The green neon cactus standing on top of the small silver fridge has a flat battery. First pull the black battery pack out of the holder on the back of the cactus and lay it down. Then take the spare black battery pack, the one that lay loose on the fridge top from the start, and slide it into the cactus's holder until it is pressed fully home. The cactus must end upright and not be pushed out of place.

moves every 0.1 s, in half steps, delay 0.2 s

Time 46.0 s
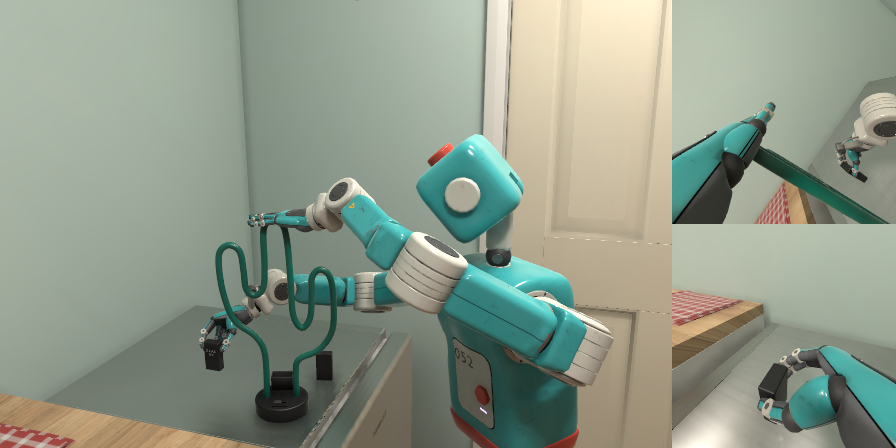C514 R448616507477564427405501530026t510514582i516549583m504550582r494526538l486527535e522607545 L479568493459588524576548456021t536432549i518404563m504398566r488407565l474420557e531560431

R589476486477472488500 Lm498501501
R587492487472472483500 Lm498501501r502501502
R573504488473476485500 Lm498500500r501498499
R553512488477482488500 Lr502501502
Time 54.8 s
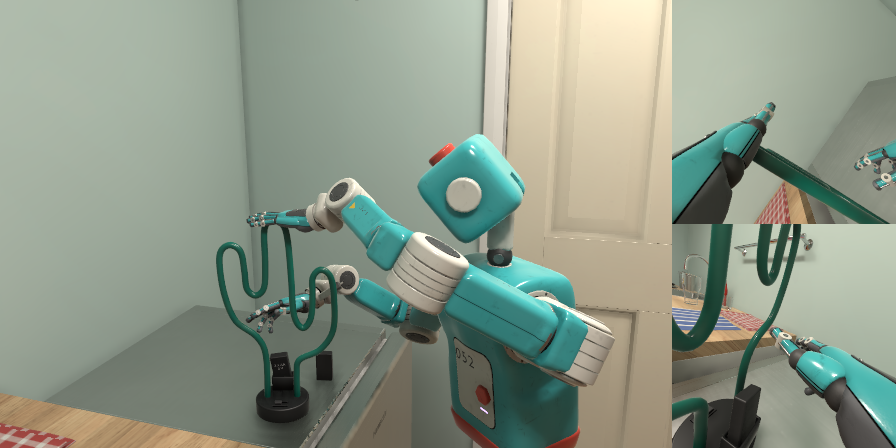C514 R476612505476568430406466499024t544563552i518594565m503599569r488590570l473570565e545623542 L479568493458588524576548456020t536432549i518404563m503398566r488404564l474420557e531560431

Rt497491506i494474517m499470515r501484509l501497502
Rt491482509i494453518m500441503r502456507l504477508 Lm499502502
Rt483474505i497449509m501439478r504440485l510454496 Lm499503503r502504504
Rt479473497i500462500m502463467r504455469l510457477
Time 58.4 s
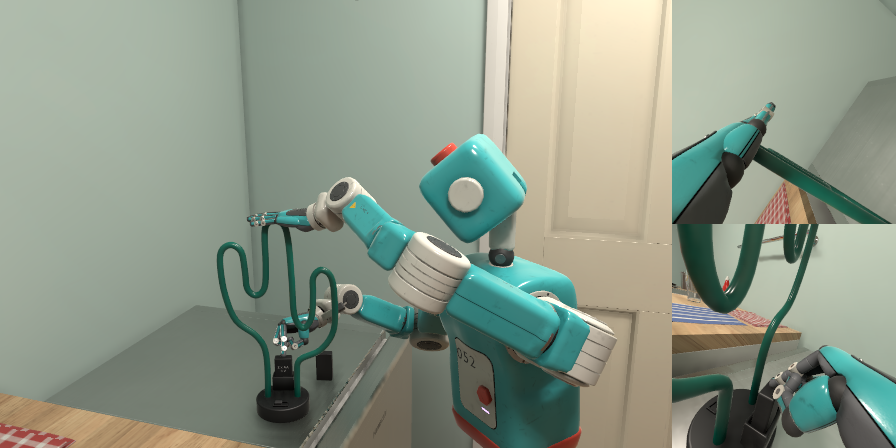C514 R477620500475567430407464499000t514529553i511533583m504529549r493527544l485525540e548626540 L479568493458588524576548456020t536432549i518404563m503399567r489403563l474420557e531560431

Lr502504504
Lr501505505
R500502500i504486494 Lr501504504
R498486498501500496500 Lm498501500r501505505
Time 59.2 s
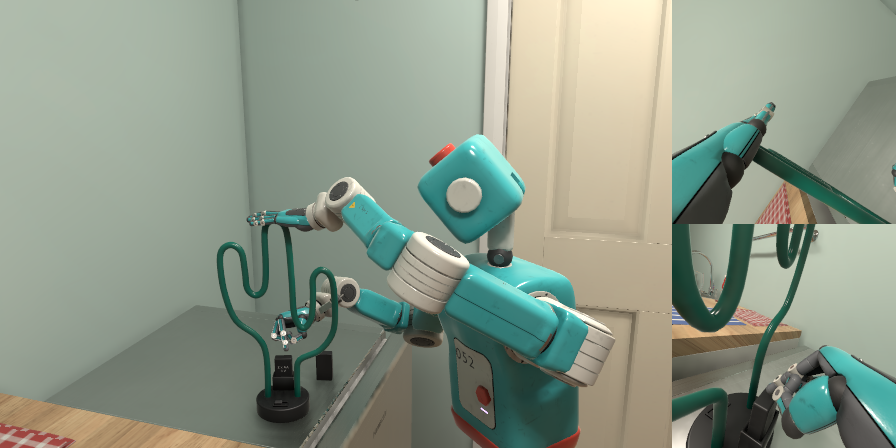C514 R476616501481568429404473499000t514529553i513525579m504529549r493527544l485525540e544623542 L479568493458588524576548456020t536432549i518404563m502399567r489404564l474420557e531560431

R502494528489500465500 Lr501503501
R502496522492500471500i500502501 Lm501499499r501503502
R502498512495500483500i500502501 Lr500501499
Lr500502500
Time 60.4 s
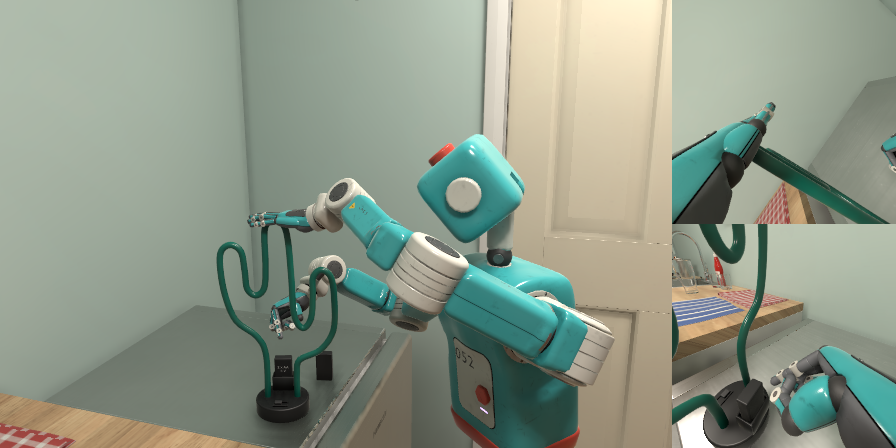C514 R476614507499564423400500501002t513526569i511545585m504530562r493527544l485525540e540618546 L479568493459588524576548456020t536432549i518404563m503398566r489406565l474420557e531560431

Ri504515497m501527507
Rt499490499m501513501 Lm499502502
Rt500497499i501502499
Rt500502500i500499500m500497500
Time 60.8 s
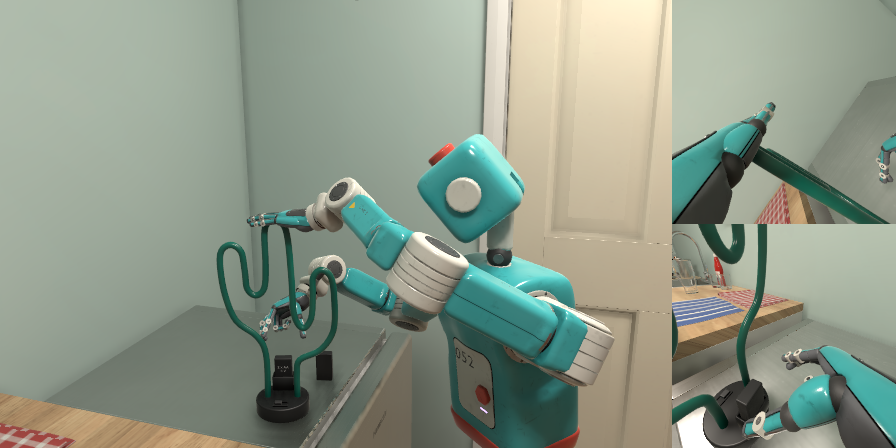C514 R476614507499564423400500501064t510493582i516569582m504568583r493527544l486525540e540618546 L479568493459588524576548456020t536432549i518404563m503400569r488405564l474420557e531560431

R504512489t500506501i500494501 Lm499501501
R506530476t500507501i500493501m500494500
R504538471502502500500t500506500m500495500 Lm499500500
R505536473t500504500i500496500m500495500
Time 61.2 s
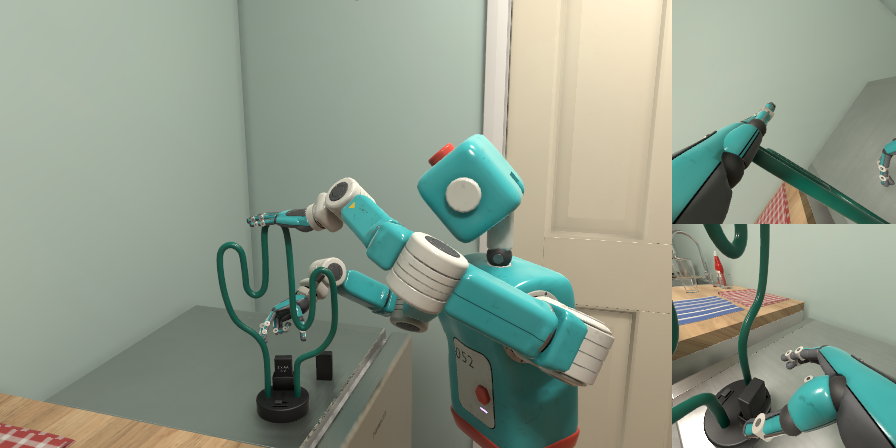C514 R476617505499564423400500500056t510498582i516564583m504564583r493527544l486525540e541619545 L479568493459588524576548456020t536432549i518404563m503400568r488405564l474420557e531560431

R504532477t500504500i500497500m500495500
R502528481t500503500i500497500
R504518487i500501500m500499500 Lr501501502
R503506493t500510500i500497500m500496499r500500499l500501499
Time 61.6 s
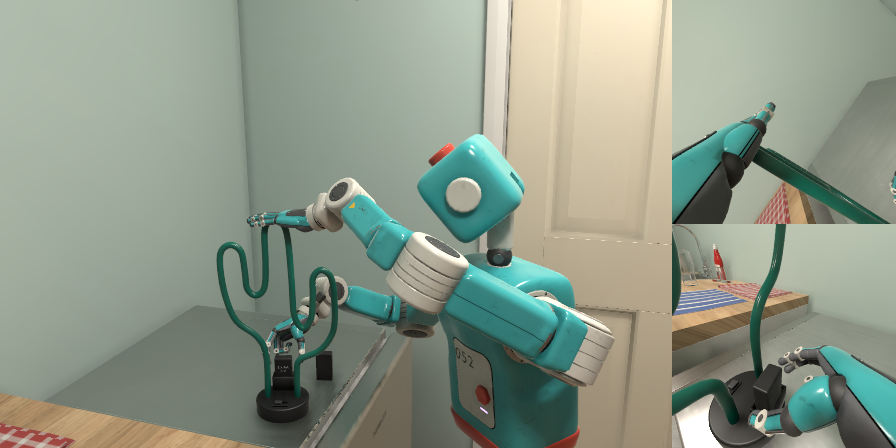C514 R477624500499565424400500501046t510503582i516559583m504558583r493527544l486525540e542621543 L479568493459588524576548456020t536432549i518404563m503399568r488405564l474420557e531560431

Rt500502500i500501500m500499500 Lr501501501
Rt501511499i500495500m500494499 Lr501500501
Rt500497500i500498500m500500501 Lm500500501
Rt500501500i500500499m500498500r500500501l500500501 Lr502501502
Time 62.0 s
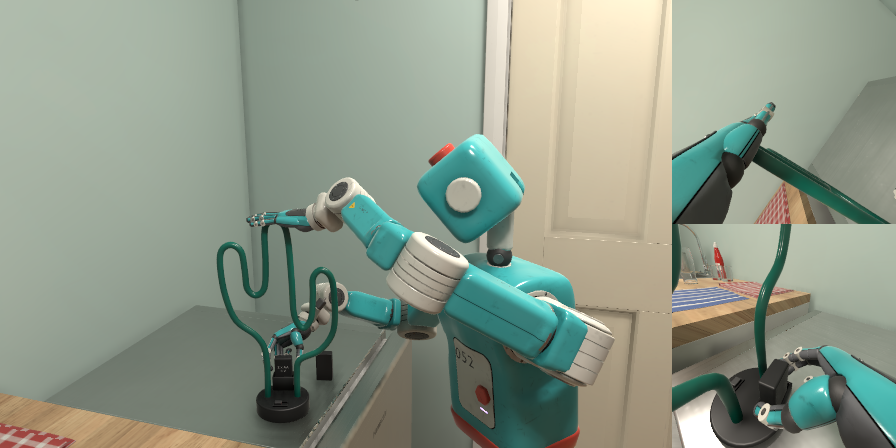C514 R477625500499565424400500501037t510510582i516558583m504555582r493527543l486526539e543622543 L479568493459588524576548456020t536432549i518404563m503399568r488404563l474420557e531560431

Rt500504500i500490499m500495500
Rt500504500i500489500m500495500 Lr502502502
Rt500504500i500492500m500495500 Lm499502502
Ri500499500m500499500 Lr501503503
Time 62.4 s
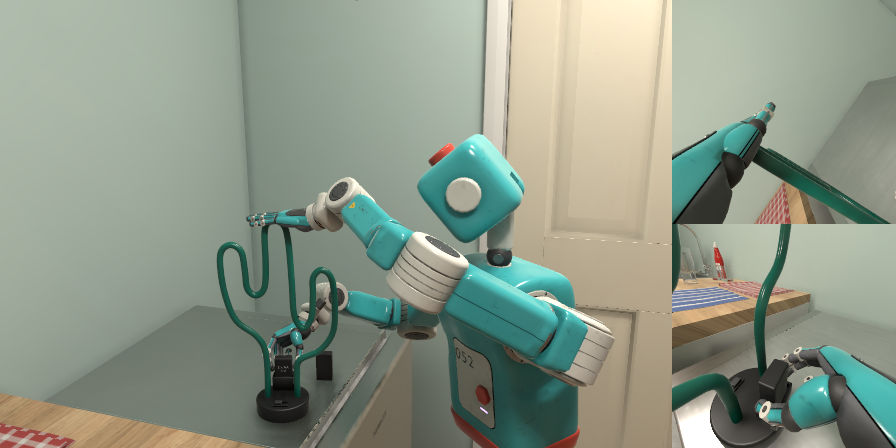C514 R477625500499565424400500501029t510512582i516550583m504551583r493527544l485526540e543622543 L479568493458588524576548456020t536432549i518404563m503398567r488402562l474420557e531560431

Rt501514497i499495499m500495499r500500498l501500499 Lr501503504
Rt502524492i499490497m500490496l501500498
Rt503526490i498487497m500487496r500500498
Rt503527489i498485496m500486495r500500498l500500498 Lm499500500
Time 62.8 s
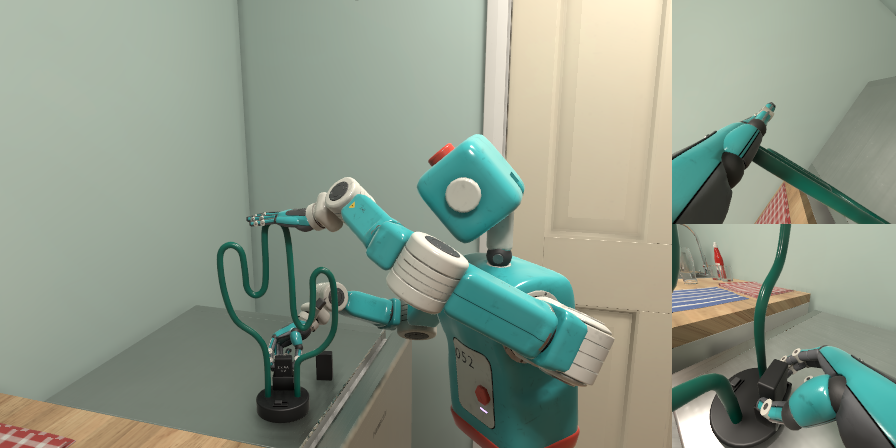C514 R477625500499565424400500501027t510514582i516550583m504550583r493527543l486526539e543622543 L479568493458588524576548456020t536432549i518404563m503399568r488403563l474420557e531560431

Rt503526490
Ri499485496r500500498l500500498 Lr501503504
hold
Lr501504504
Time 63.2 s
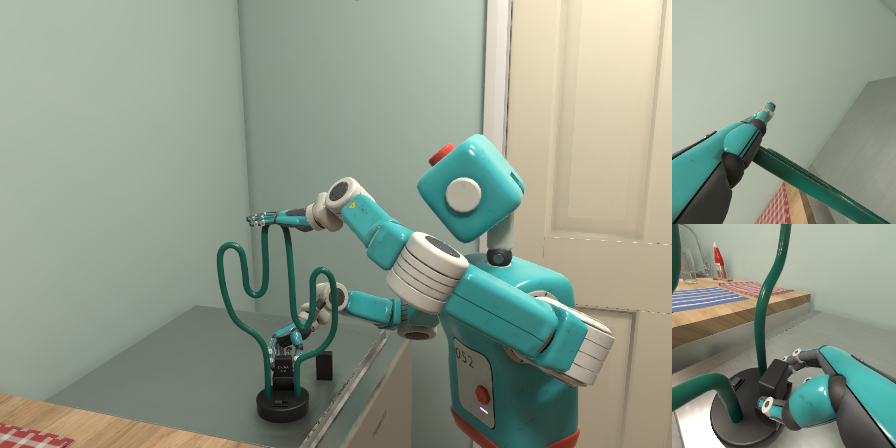C514 R477625500499565424400500501026t510514582i515550583m504550583r493527540l486526536e543622543 L479568493458588524576548456020t536432549i518404563m503399567r488403563l474420557e531560431

Rr500500498l500500498 Lm501500500
L504490499m501500500r501503502
L505468497m500501500r501503502e512478510
L526452485m499500500r501501500e529456492
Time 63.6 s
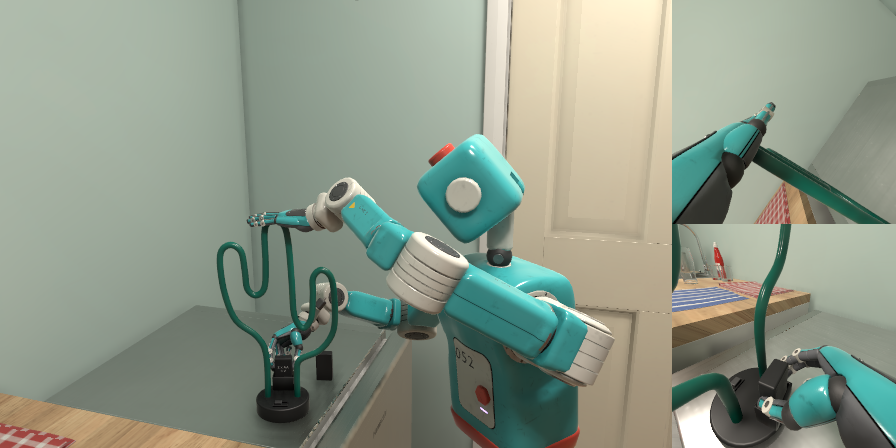C514 R477625500499565424400500501026t510514582i516550583m504550582r493527538l486526534e543622543 L479567493459588524576548456020t536432549i518404563m503399567r489406566l474420557e531560431

L555448469r500499500e544442467
R500498510500504500500 L573456457r499498499e553444451
R493500528500510500500 L579466454e551460447
R484500544500514500500 L566476462r499498498e538478456
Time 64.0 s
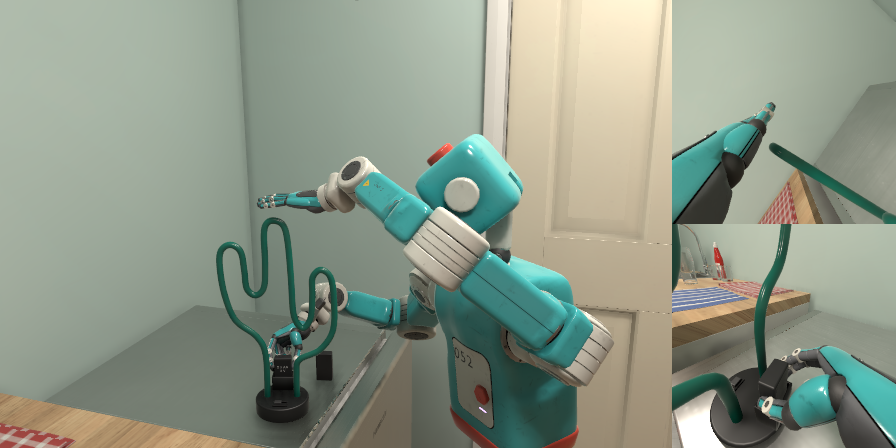C514 R476625500498565424400500502026t510514582i516550583m504550583r493527538l486526534e543622543 L488558488459588524576548456020t536432549i517404563m503399567r489406566l474420557e540549425

R478498555500518500500 L550482474
R475498560500518500500 L527490484r500499499
R475500560500518500500 L513496493
R477498560500520500500
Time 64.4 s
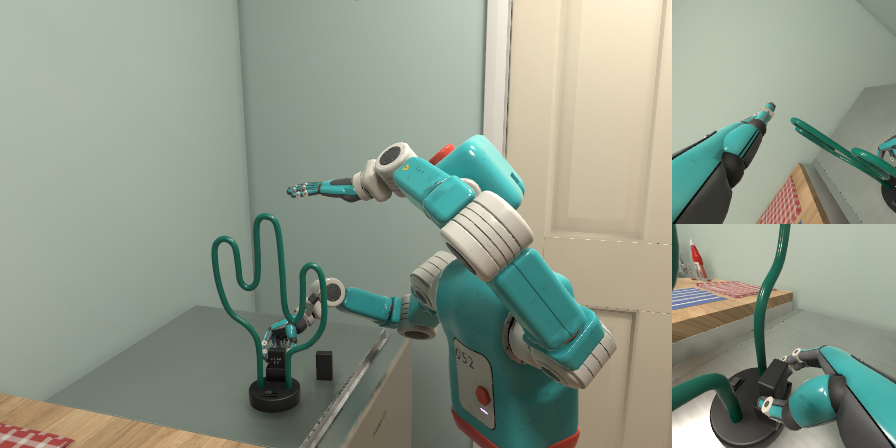C514 R471625511490565424401500514026t510514582i516550583m504550582r493527538l486526534e543621544 L498554482459588524576548456020t536432549i517404563m503399567r488404564l474420557e547545418

R477498560500520500500
R477498558500518500500
R477498558500518502500
R477498558502520502500
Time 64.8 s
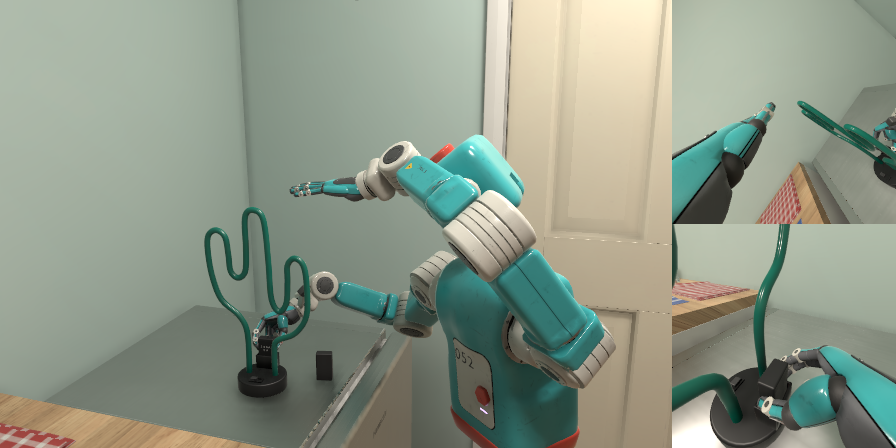C514 R465625524480564426404501527026t510514582i516550583m504550582r493527538l486526534e541620544 L498554482459588524576548456020t536432549i517404563m503399567r488404564l474420557e547545417

R477498558502520500500
R477498558500518500500
R477498558500518500500
R477498560500520500500
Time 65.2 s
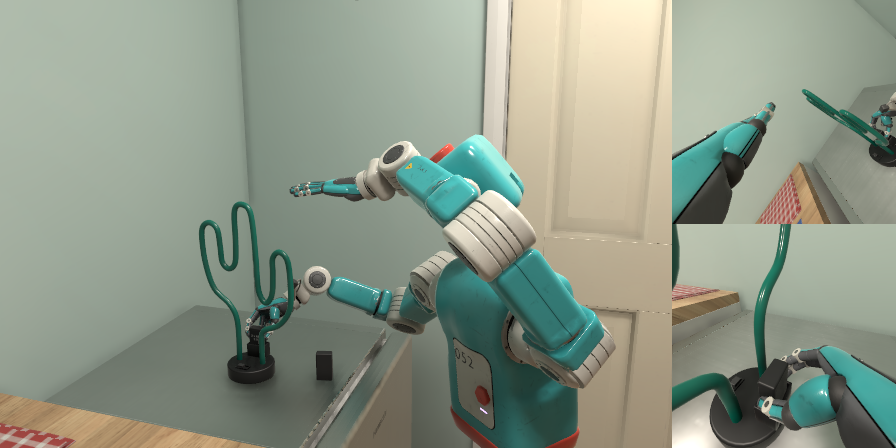C514 R459625537470565430408500540026t510514582i516550583m504550582r493527538l486526534e538618545 L498554482459588524576548456020t536432549i517404563m503399567r488404564l474420557e547545417

R477498560500520500500
R477498558500520500500
R476498556500520500500
R474498556500520502500
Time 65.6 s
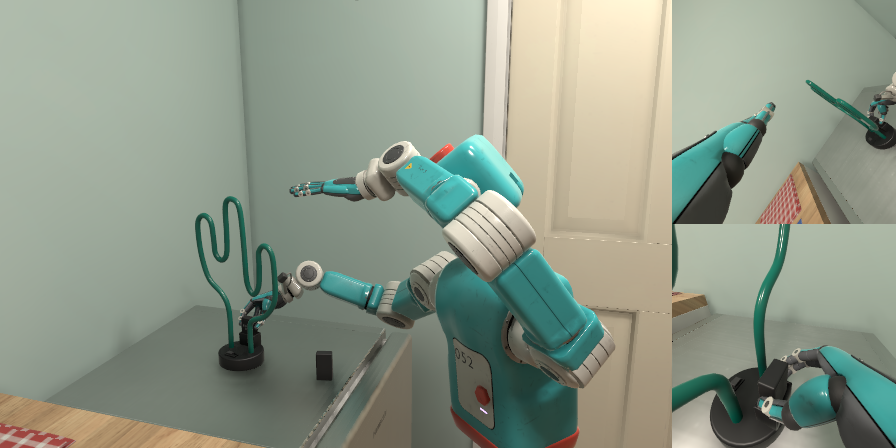C514 R453625550460564435415501553026t510514582i516550583m504550582r493527538l486526534e533615546 L498554482459588524576548456020t536432549i517404563m503399567r488404564l474420557e547545417

R474500556502518502500
R476500556502518500500
R476498554500518500500
R481498547500516500500
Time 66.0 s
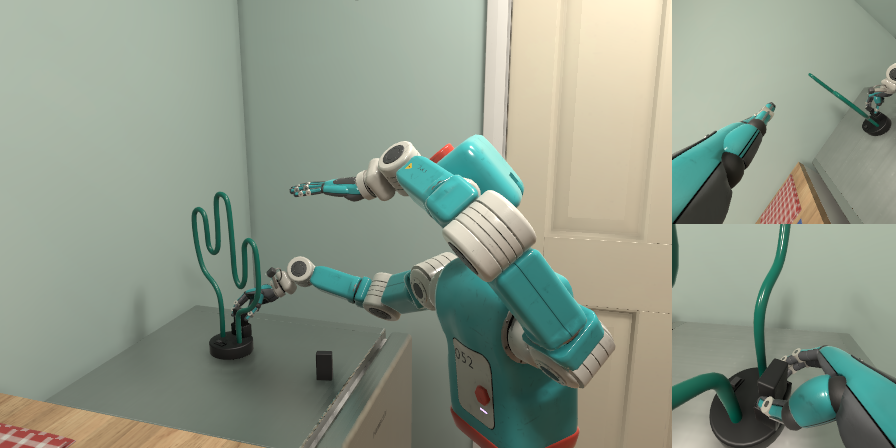C514 R447625562451565441423500564026t511514582i516549583m504549582r493527538l486526534e525609546 L498554482459588524576548456020t536432549i517404563m503399567r488404564l474420557e547545417

R487498537500514500500
R494498524500510500500
hold
hold
